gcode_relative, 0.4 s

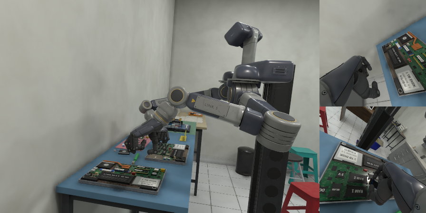R 451 -92 47, -2 1 -100, -91 41 3, 9, tips 18 30 107, 18 63 108, 6 44 65, -10 41 58, -22 41 52. L 434 431 151, 0 0 -100, -98 -20 0, 23, tips 16 -20 107, 16 -73 108, 7 -44 74, -10 -40 66, -21 -39 59. Base. Camera 261 1132 404, 17 -98 -11, -98 -18 7

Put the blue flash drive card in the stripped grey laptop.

T1 G91 G1 X-30.3 Y14.8 Z-15.4 A0.2 B-0.3 C18.8 S0.0
T2 G91 G1 X-0.2 Y0.4 Z-0.1 A0.0 B0.0 C0.0 S23.1
